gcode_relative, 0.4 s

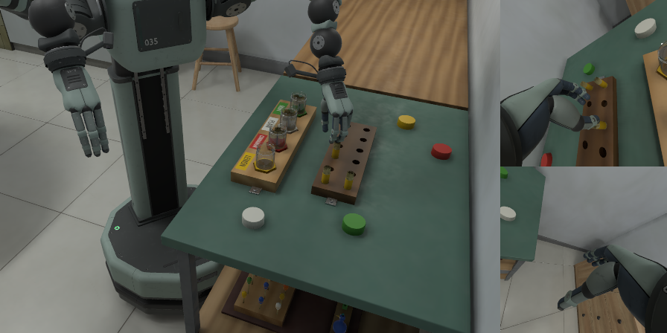R 492 -264 232, 0 0 -100, 100 0 0, 81, tips 13 -10 103, 18 89 104, 3 90 105, -11 90 102. L 530 240 106, -1 0 -100, -99 16 1, 32, tips 12 -17 105, 20 -62 106, 5 -62 106, -9 -34 55. Base. Camera 1187 -352 667, -68 40 -61, 48 87 3

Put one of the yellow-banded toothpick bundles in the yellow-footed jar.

T1 G91 G1 X0.2 Y0.3 Z0.0
T2 G91 G1 X-4.2 Y26.1 Z-19.2 A-0.3 B0.0 C2.7 S32.3
